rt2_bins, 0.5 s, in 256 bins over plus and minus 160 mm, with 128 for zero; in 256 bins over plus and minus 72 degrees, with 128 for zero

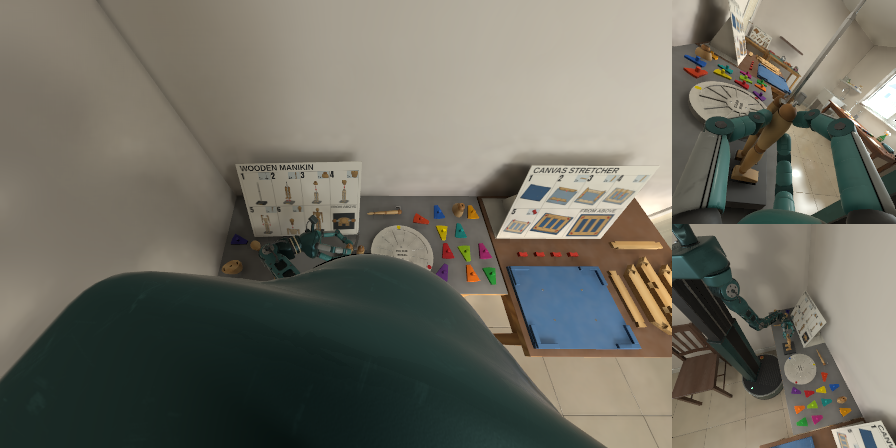R 330 90 929, 20 -98 -2, -98 -20 7, 26, tips 0 -25 153, 17 10 152, -17 10 151. Base. Head 23 64. Camera 87 25 1620, 41 18 -90, 39 -92 0

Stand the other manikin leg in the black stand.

0 129 128 124 128 128 128 237 128 128 128 128 128 128 128 128 128 128 128 128 128 128
